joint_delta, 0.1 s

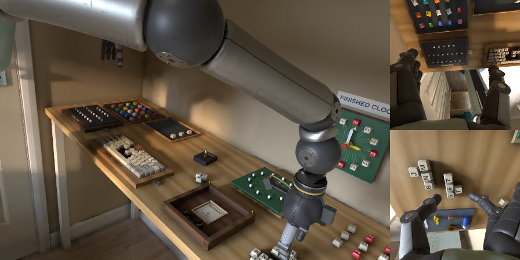R joints 85 54 -117 54 -56 16 80, 587 -563 870, 11 2 -99, 96 26 11, 52, tips 0 -35 145, 23 103 129, 0 34 146, -23 101 131. L joints -36 138 27 117 -55 24 -120, 477 320 1083, 0 0 -100, 0 -100 0, 126, tips 0 76 145, 23 -74 147, 0 -74 147, -23 -74 147. Torso joints 810. Base. Camera 103 -835 1317, 53 76 -39, 84 -53 12

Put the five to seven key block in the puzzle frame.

R493495500491504503499501t500499500i500500500m500500500r500503497 B500500500
